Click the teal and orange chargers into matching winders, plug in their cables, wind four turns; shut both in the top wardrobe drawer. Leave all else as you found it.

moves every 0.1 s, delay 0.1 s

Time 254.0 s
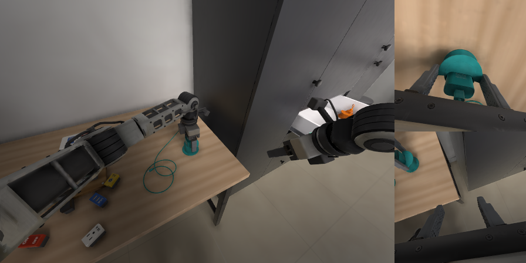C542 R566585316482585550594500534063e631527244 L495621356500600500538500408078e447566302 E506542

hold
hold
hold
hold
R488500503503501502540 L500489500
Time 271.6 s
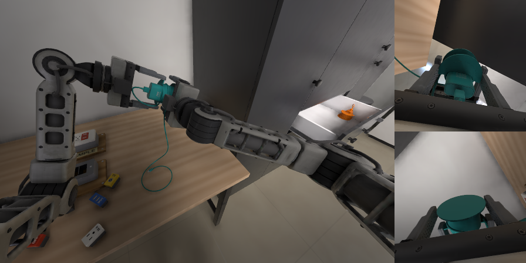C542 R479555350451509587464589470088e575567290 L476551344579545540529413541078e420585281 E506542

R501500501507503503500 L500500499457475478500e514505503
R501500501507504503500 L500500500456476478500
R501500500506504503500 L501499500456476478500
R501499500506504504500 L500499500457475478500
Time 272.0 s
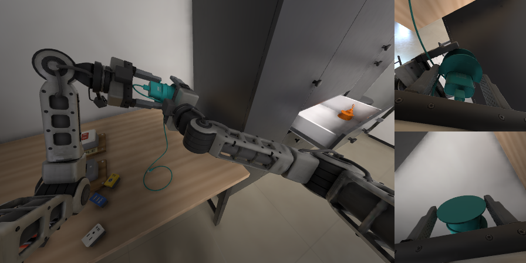C542 R480554350456499590459589481088e573572288 L476552344579545540481456588078e425587282 E506542

R501499500507504504500 L500500500457475479500e517503503
R501500500506503502500 L500500500465480482500
R501500500503501501500 L501500500482490491500
L500500500495497497500
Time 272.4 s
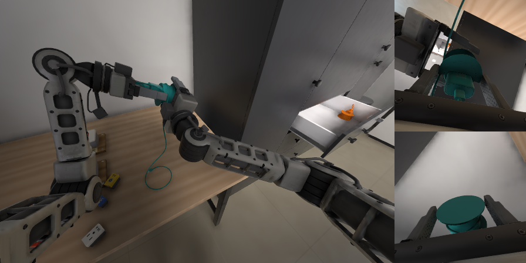C542 R480554350461488591454588492088e571576285 L476552344579545541446521582078e432588284 E506542

hold
R500500500 L500499500500500500500
hold
hold
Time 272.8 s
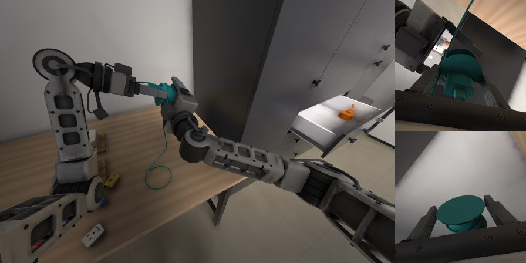C542 R480554350461488591454588492088e571577285 L476552344579545541445526579078e432588284 E506542

hold
R500500500500500500460
R500500500500500500460
R500500500500500500460
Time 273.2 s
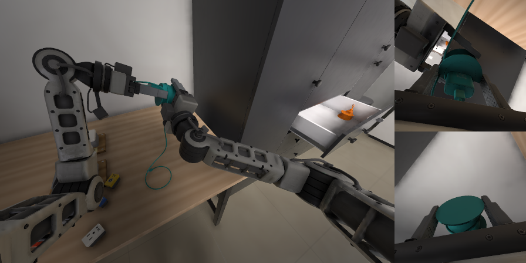C542 R480554350461488591454588492078e571577285 L476551344579545541445526579078e432588284 E506542

R500500500500500500490
R500500500500500500490 L500500500500500500514
R500500500500500500490
hold
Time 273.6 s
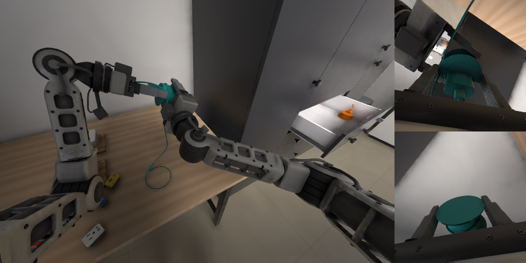C542 R480554350461488591454588492078e571577285 L476551344579545541445526579080e432588284 E506542

hold
R500499500499499499500 L500500500508505504500e500500500
R500499499496498498500 L500500500526515513500
R500500499493496497500 L500500500539522520500
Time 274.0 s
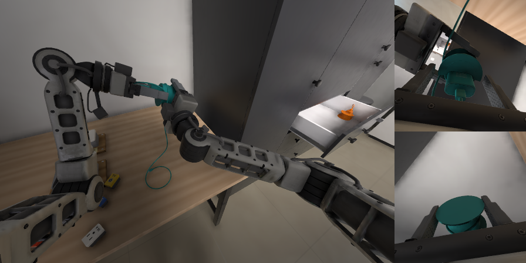C542 R480554350460490591455589490078e571576285 L476551344579545540449515584092e432588284 E506542

R499501500492496497500 L500500499543525522500
R499500500492496497500 L500500499544526522500e487498497
R500501500492496496500 L500500500545526522500
R500500499492495496500 L500500500545525522500
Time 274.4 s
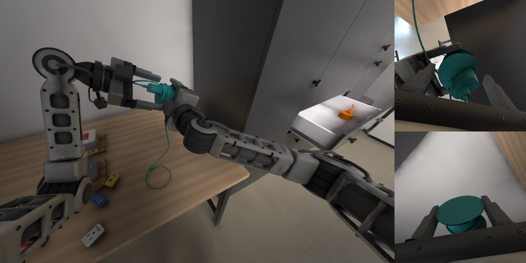C542 R480555350454502589461589477078e574572288 L476551344579546540488446584092e426587283 E506542

R499500499493495497500 L500500500544525522500
R499500499493496497500 L500500500544525522500e490497498
R500501500492496496500 L500500500545525522500
R500501500492495496500 L500500499545526522500
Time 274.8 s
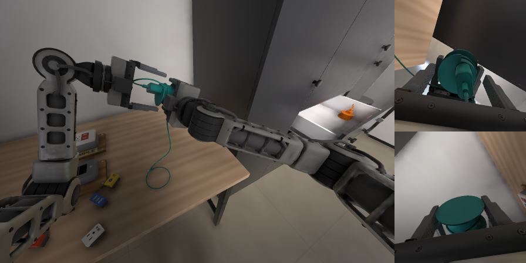C542 R480555349449515585468588465078e576566290 L476551344579545541536411529092e420585282 E506542

R500500500492495496500 L500499499544526522500
R500500499492496497500 L500500500544525522500e492496498
R500500499492496497500 L500500500545525522500
R500501499493496496500 L500500500545525522500
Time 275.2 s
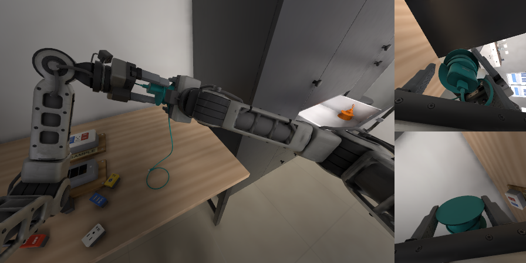C542 R480556349444528578476584452078e579559292 L476552344579546540561434455092e415583280 E506542

R500501499493496496500 L500500500544525522500e493497499
R500501499492496497500 L499500500544525522500
R500500500492495497500 L500500500545526522500
R499500499492495496500 L500500500545526522500
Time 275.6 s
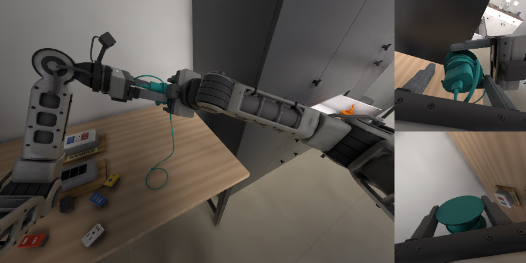C542 R480556349442540571484580442078e580553294 L476551344579545541545501411092e412581280 E506542

R500500499492496496500 L500500500544525522500e496496499
R500500499493496497500 L500499500544525522500
R500500499493496497500 L500500500545525522500
R500501499494496497500 L500500500545525522500
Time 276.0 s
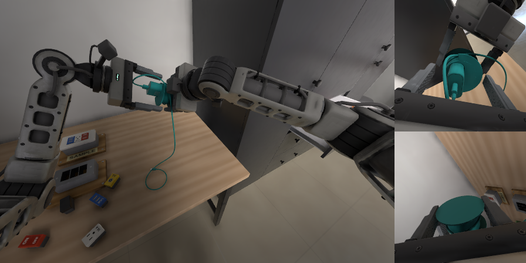C542 R480557349440551562492573432078e580547295 L476551344580545540500567425092e409580279 E506542

L500500500544525523500e496497500
R500499500499500500500 L500499500544525523500
L500500500544526522500
L500500500536521518500
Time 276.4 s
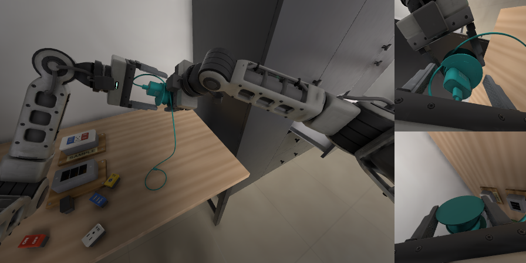C542 R479556349439555558496570429078e579545296 L476551344579546541455589489092e407578278 E506542

L500500500519511509500
hold
hold
L499500500500499500460
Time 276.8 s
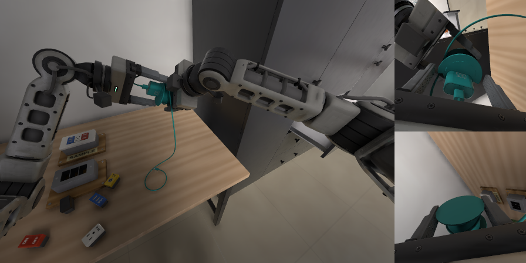C542 R479556349440555558496570429078e579545296 L476551344580545540445581518092e406577278 E506542

L500500500500500500460
L500501500500500500460
L500500500500500500490
R500500500500500500510 L500500499500500501490
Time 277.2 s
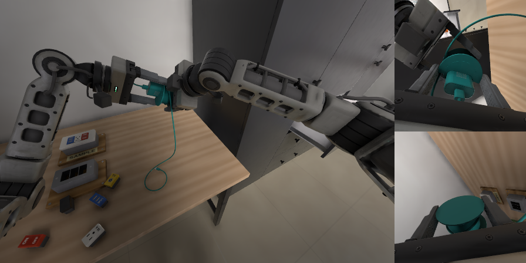C542 R479557349440555558496570429078e579545296 L476551344580545540445582518078e406577278 E506542

L500500499500500501490
L500500500500500500500
hold
R500500500501500501500 L500499500492495495500
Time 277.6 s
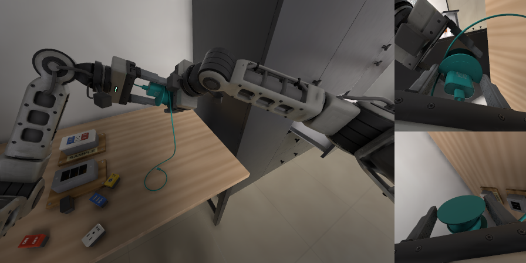C542 R479556349440555558496570429088e579545296 L476552344579546540444581518078e405577278 E506542

R500500500504502502500 L500499500475485487500e505504501
R500500500506504503500 L500499500462478481500
R500499501506504503500e501504499 L500499500458476479500
R500499501506503503500 L500500500457476478500
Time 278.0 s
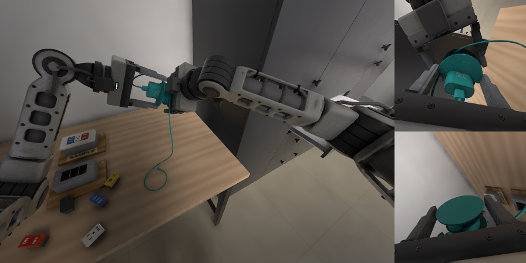C542 R479556349440549563491574434088e580547295 L476551344579546541464589471078e407578278 E506542

R500499500507504503500 L500500500457475478500
R499500500507504503500 L500500500457475478500e507505502
R499499500506504503500 L500499500457475478500
R500499500506503503500 L500499500456475478500
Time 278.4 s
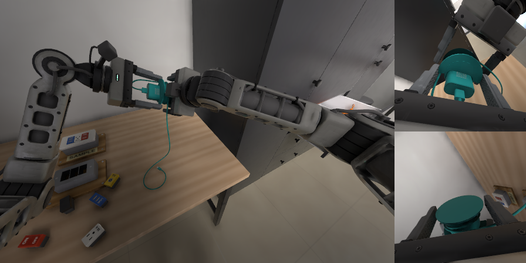C542 R479556349442540571484580442088e580550294 L476551344579545541511555417078e409580279 E506542

R500498501507503503500 L500499500457475478500
R500499501507504504500 L500499499457476478500e508504501
R500500500506504504500 L500500499457476478500
R501500501506504503500 L500500500457475479500
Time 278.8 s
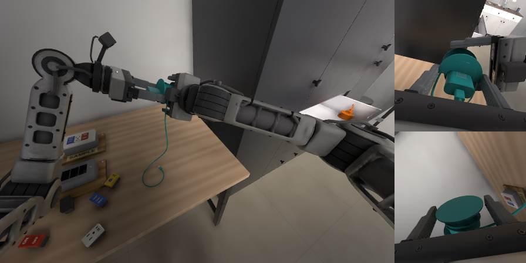C542 R479556349444529577476584451088e579556293 L476551344580545540550487415078e412582279 E506542

R501499501507504503500 L500500500457475479500e509504503
R501499500507504503500 L500499500457475478500
R501500500506503503500 L500499500456475478500
R500499501506503503500 L500499500457475478500
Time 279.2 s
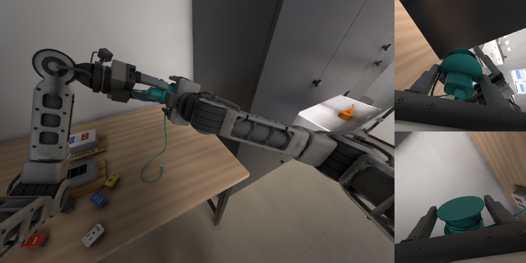C542 R480555350448519583470587461088e578561292 L476552344579545541559427466078e415583280 E506542

R500499501507504503500 L500499500457475478500e511505503
R500499501507504504500 L500500500457476478500
R501499500507504504500 L501500500457476478500
R501499500507504503500 L500499500456475478500
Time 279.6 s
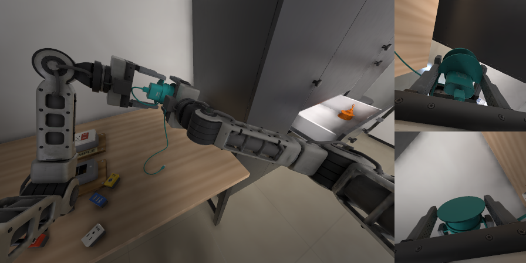C542 R480555350451508587464589471088e576567290 L476551344579545541530413538078e419585281 E506542

R500499500506504503500 L500500500456475479500e513503503
R500499500506504503500 L500499500457476479500
R501499500507503503500 L500500500457476478500
R501500501507503503500 L500500500457475478500e515504503
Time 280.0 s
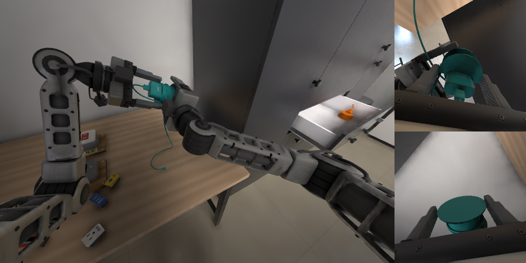C542 R480554350456499590459589481088e573572288 L476552344579546540489446583078e424587282 E506542

R501499501506504503500 L500500500457475478500
R501500500505503503500 L500499499465480482500
L500499499482490491500
L501499500495497498500
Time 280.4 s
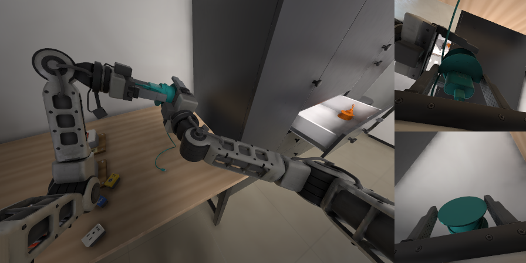C542 R480554350461488591454588492088e571576286 L476551344579545541449512585078e430588283 E506542

R500499500
L500500500
hold
hold
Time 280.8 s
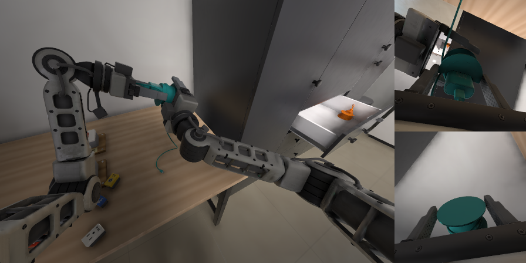C542 R480554350461488591454588492088e571576286 L476551344579546541448514585078e431588284 E506542

hold
hold
hold
hold
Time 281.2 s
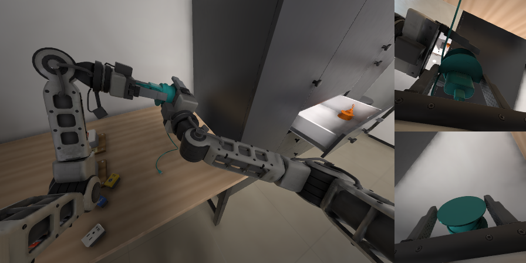C542 R480554350461488591454588492088e571576286 L476551344579546541449514585078e430588284 E506542

hold
hold
hold
hold
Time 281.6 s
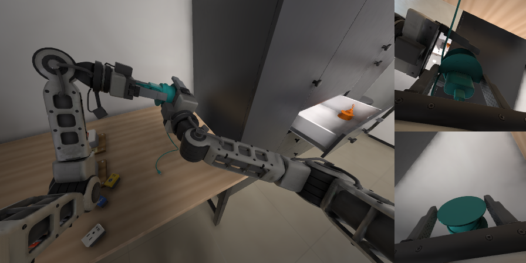C542 R480554350461488591454588492088e571576286 L476551344579546541449514585078e430588284 E506542

hold
hold
hold
R500500500500500500460
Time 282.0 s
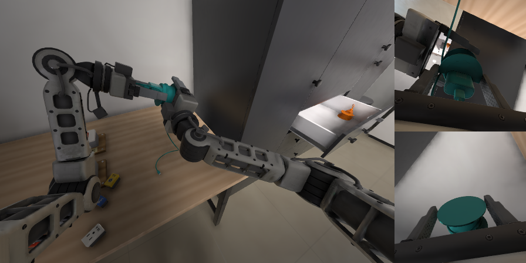C542 R480554350461488591454588492088e571576286 L476551344579546541449514585078e430588284 E506542

R500500500500500500460
R500499499500500500490
R500499499500500500490
R500499499500500500490 L500500500500500500514
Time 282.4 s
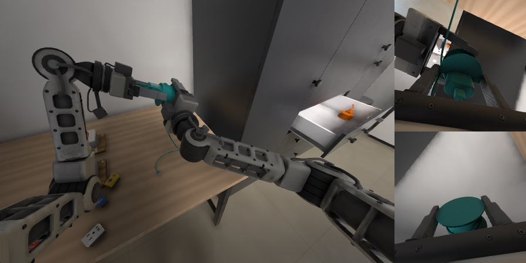C542 R480554350461488591454588492078e571576286 L476551344579545541449514585078e430588284 E506542

hold
hold
R500500500
L500500500502501501500
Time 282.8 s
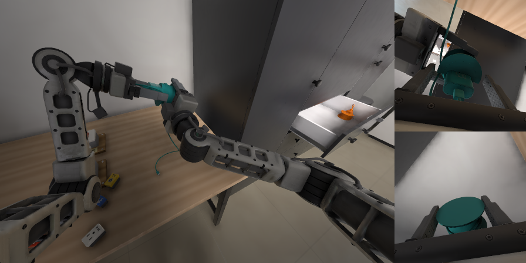C542 R480554350461488591454588492078e571576286 L476551344579545541449514585092e430588284 E506542

R500500500498499499500 L500500500516510508500
R499501500494497497500 L500500500533519517500
R499500500492496497500 L499500500543524521500e487498497
R499500500492495497500 L500500499545525522500
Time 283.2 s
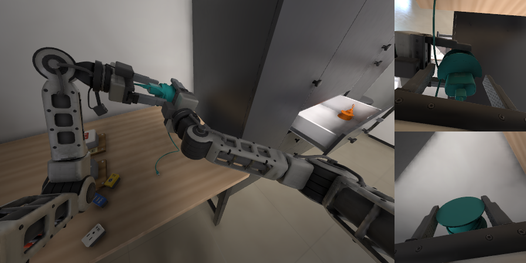C542 R480555350459493591456589487078e572575286 L476551344579546540461486591092e427587283 E506542

R500500500493495496500e509484507 L500500500544525522500
R500500500493496496500 L500500500544525522500
R500501499492496497500 L500500500545526522500
R500501499492496497500 L500500499545526522500e490496498
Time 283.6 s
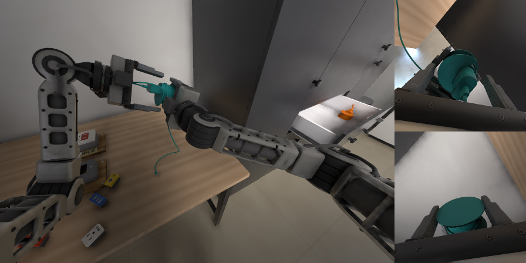C542 R480555350452507587464589473078e575568289 L476551344579545540515421559092e422586282 E506542

R500500500492495496500 L500500500544525522500
R500500500492495496500 L500500500545525522500
R500501499492496497500 L499500500545525522500
R499501499493496497500 L500500500544525522500e493496498
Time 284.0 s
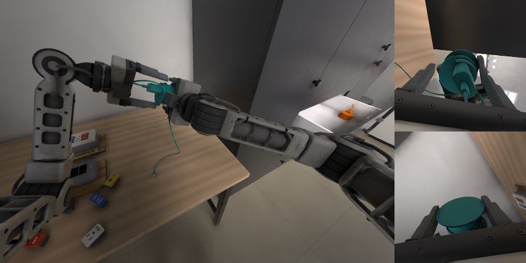C542 R480555350447520582471587460078e578562291 L476551344579545540554417488092e417584281 E506542

R500500500493496496500 L500499500544525522500
R500500500492496496500 L500499500545525522500
R500501499492496497500 L500500500545525522500e493497499
R500500499492495497500 L500500500544526522500
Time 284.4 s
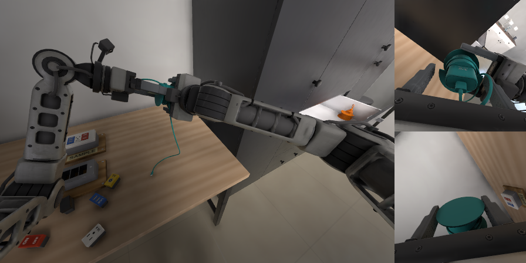C542 R480556350444533576479583448078e579556293 L476551344579545541557467425092e413582280 E506542

R500500499492495496500 L500500500544526523500
R500500499493496496500 L500500500545525522500
R499501499493496497500 L500500499545525522500e496498497
R499501499492496497500 L500500499544525522500
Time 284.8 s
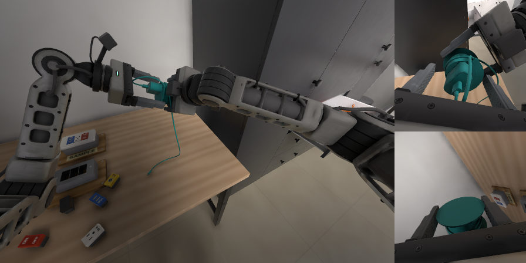C542 R480556349441544568487578438078e580549295 L476551344579545541523540411092e410580279 E506542

R500500499492496496500 L500500500544525522500
R500500499493496496500 L500501500544526522500
R500500499495497498500 L500500500545526522500e496498500
L500499500545525522500
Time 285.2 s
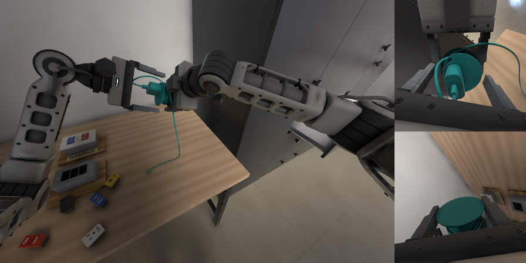C542 R480557349440554559495571430078e580544296 L476552344580545540474586456092e407579278 E506542

L500500500545525522500
L500500500542524522500
R500499500 L500500500527516514500
L500500500511506505500
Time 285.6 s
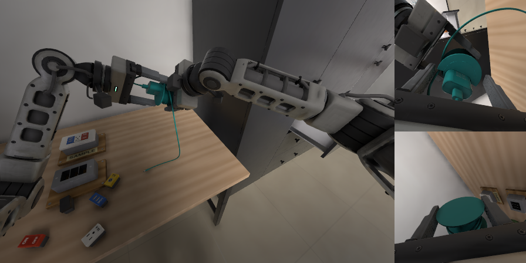C542 R480556349440555558496570429078e580544296 L476551344579545540443578525092e405577278 E506542

L500500500502501501500
L500500500500500500460
L500500500500500500460
L500500500500500500460
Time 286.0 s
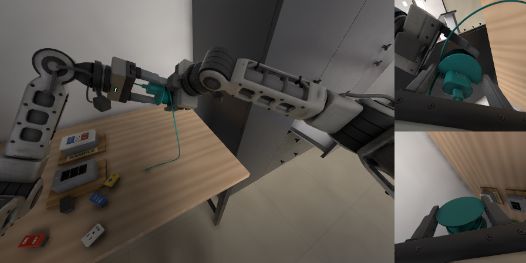C542 R480556349440555558496570429078e579544296 L476551344580545540442576530079e405577278 E506542

L499501500499500500490
R500499500500500500510 L499501500499500500490
R500499500 L500500500500499500490
L500499500498498499500
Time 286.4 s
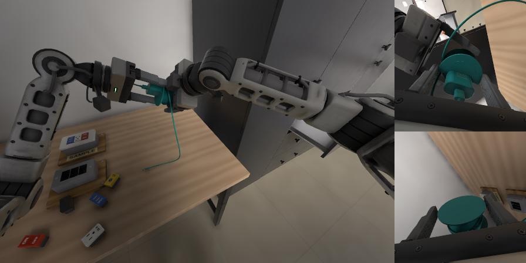C542 R479556349440555558496570429088e579544296 L476551344580545540442576530079e405577278 E506542

R501501500503501501500 L500499500484491492500e504502501
R501501500505503503500 L500499500467481483500
R500500500506504503500 L501499500458476479500
R500500501507504503500 L500499499456475478500e506504502
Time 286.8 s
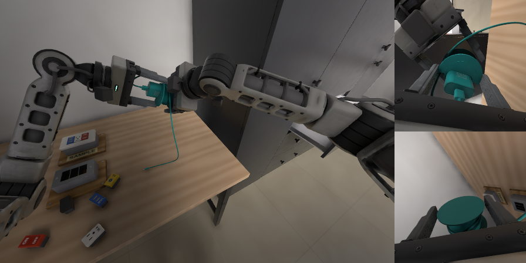C542 R480557349440550562492573432088e580545295 L476552344579546541453588492079e406578278 E506542

R500499501507504503500 L500499500456475477500
R500499501506504503500 L500500500456474477500
R500499501506504503500 L500500500455474478500
R500500500507503504500e501509498 L500499500456475478500e506504502
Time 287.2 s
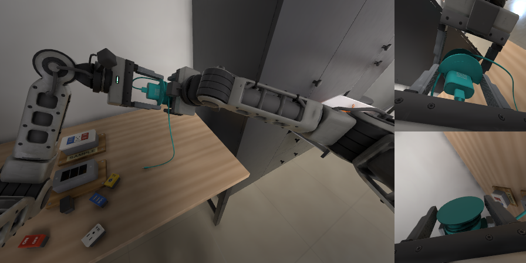C542 R480556349442541570485579441088e580549295 L476552344579545541498569427079e408579278 E506542

R501500500507503504500 L500499500456475478500
R501499501506504503500 L500500500456475477500
R500499500506504503500 L500499500456474478500e508505501
R500499500507504503500 L500499499455475478500
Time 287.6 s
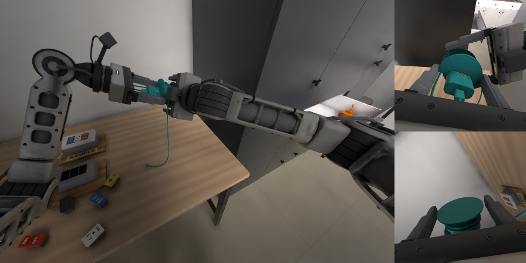C542 R480556350444531577478583450088e580554294 L476552344579545540544504410079e410581279 E506542

R501500500507504503500 L501499500456475478500
R500500500506503503500 L500500500456474478500
R500499500506503503500 L500500500456474478500e509505502
R500499501507504504500 L500499500456475477500
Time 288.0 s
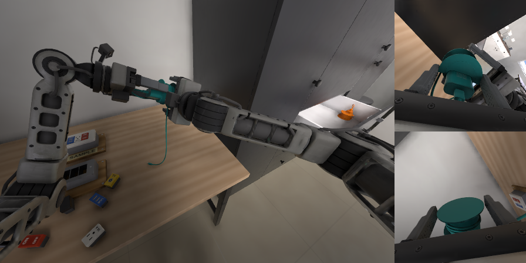C542 R480556350447521582471587459088e579559292 L476552344579546541561437452079e414582280 E506542

R501499501507504504500 L500500500455475477500
R501499501507504503500 L500500500455475478500
R501499500506504503500 L500499500456475478500e512504503
R501500500506504503500 L500499500456474478500
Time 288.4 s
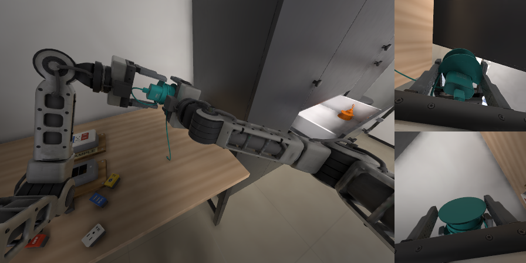C542 R480555350450510586465588469088e577565290 L476552344579545540543411516079e417584281 E506542

R501499500507504503500 L500500499455475478500
R500499500507503503500 L500500500456475478500e513504503
R500499500507503503500 L500499500456475478500
R501499500506504504500 L500499500456475478500
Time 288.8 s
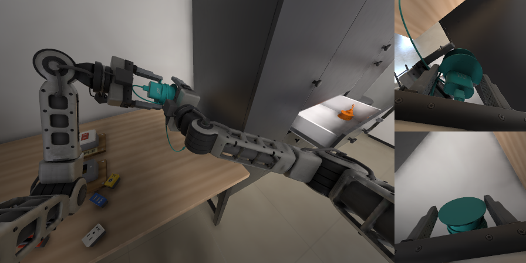C542 R481555350455498590459589481088e575570288 L476552344579545540491443582079e423586282 E506542

R501499500506504504500 L500500500455474478500
R500499500506504503500 L500500500457476478500e516504503
R500500500504502502500 L500499500473484486500
L500499500490494495500
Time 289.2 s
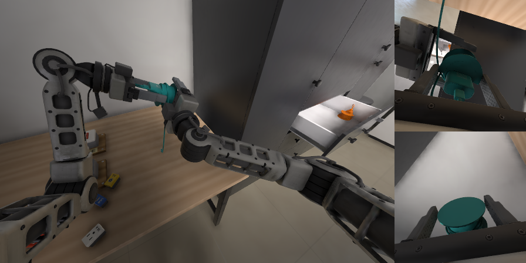C542 R481555350460489591454588491088e572575286 L476552344579545540453503588079e429588283 E506542

L500500499498499499500
hold
hold
L500499500
